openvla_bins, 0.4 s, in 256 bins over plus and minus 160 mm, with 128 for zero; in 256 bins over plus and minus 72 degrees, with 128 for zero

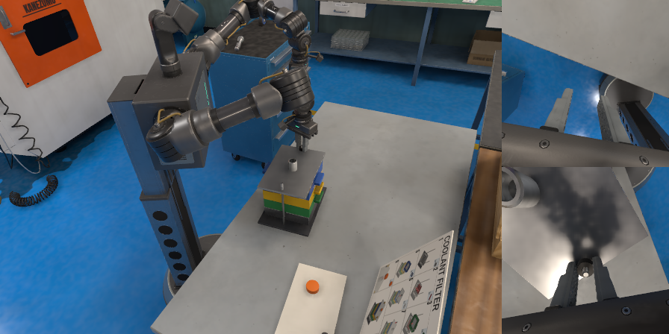R 195 -77 1357, 9 76 65, -68 -43 60, 21. L 219 -361 1591, 9 76 64, -36 62 -69, 35. Base. Camera 1041, -9 -76 -64

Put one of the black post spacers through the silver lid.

129 131 130 128 128 128 38 128 128 128 128 128 128 82 128 128 128
